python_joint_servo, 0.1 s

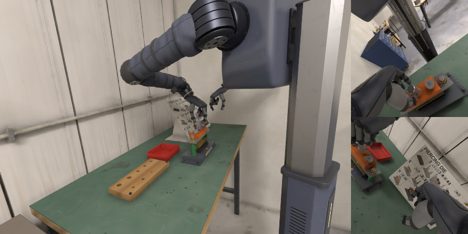R joints 28 72 -47 124 61 -50 8, 431 -251 1014, -1 -4 -100, 76 65 -3, 25, tips 15 19 124, 15 75 125, 7 44 74, -10 41 66, -21 39 60. L joints 73 20 -97 96 -69 76 92, 352 0 994, 0 0 -100, 92 38 0, 19, tips 15 -24 124, 15 -71 125, 6 -43 74, -10 -41 66, -21 -40 59. Torso joints 844. Base. Camera -240 598 1206, 78 -59 -21, -62 -78 -8
right.servo_j([0.492, 1.252, -0.822, 2.166, 1.065, -0.875, 0.134])
right.gripper.move(0.025)
right.move_thumb(0.015, 0.019, 0.124)
right.move_index(0.015, 0.075, 0.125)
right.move_middle(0.007, 0.044, 0.074)
right.move_ring(-0.010, 0.041, 0.066)
right.move_little(-0.021, 0.039, 0.060)
left.servo_j([1.281, 0.348, -1.686, 1.670, -1.212, 1.318, 1.611])
left.gripper.move(0.019)
left.move_thumb(0.015, -0.024, 0.124)
left.move_index(0.015, -0.071, 0.125)
left.move_middle(0.006, -0.043, 0.074)
left.move_ring(-0.010, -0.041, 0.066)
left.move_little(-0.021, -0.040, 0.059)
torso.move(0.844)
base.move(0.000, 0.000, 0.000)

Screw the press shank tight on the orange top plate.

right.servo_j([0.492, 1.252, -0.823, 2.166, 1.064, -0.875, 0.134])
right.move_thumb(0.015, 0.019, 0.125)
right.move_ring(-0.010, 0.040, 0.065)
right.move_little(-0.021, 0.040, 0.060)
left.servo_j([1.261, 0.495, -1.686, 1.825, -1.318, 1.042, 2.008])
left.move_thumb(0.016, -0.024, 0.124)
left.move_middle(0.006, -0.044, 0.074)
left.move_little(-0.021, -0.039, 0.059)
